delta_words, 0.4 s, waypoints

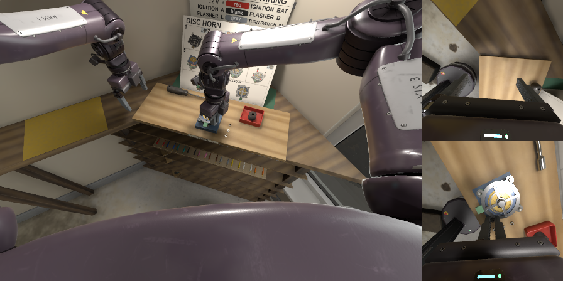R 14 513 386, 1 100 0, 60 0 80, 9. L -296 476 477, 0 100 0, 32 0 95, 110. Base. Camera 590, 0 86 50, 100 0 0

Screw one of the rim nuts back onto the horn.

R down 1 away 1 cw 49 close 9 L right 0 tipaway 0 B500500500
